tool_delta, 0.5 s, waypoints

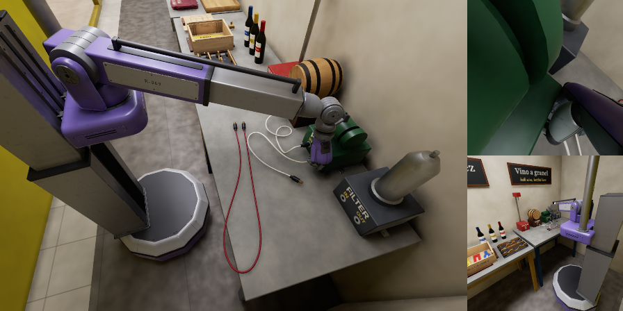R 321 660 472, -9 93 36, 22 37 -90, 11, tips 14 37 121, 23 63 123, 6 62 123, -8 29 65, -17 31 57. Base. Camera 1522, 1 80 59, 100 -1 0

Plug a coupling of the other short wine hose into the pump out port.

R501500501500500500509t500494500i499507500m499507500r500501500l501500500 B500500500
